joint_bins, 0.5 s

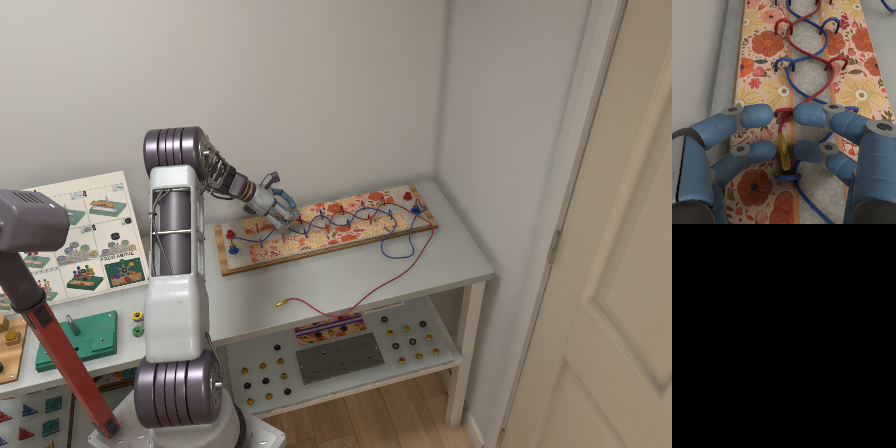R joints -34 50 89 118 -52 33, 940 227 46, 50 -50 -70, -70 -72 1, 15, tips 18 -16 131, 18 16 131, -18 16 130, -18 -16 131. Torso joints 376. Camera -12 -548 1082, 62 41 -66, 51 -86 -5

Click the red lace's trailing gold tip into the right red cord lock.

129 124 128 130 127 124 31 128 128 128 128 128 128 128 128 128 128 128 128 128
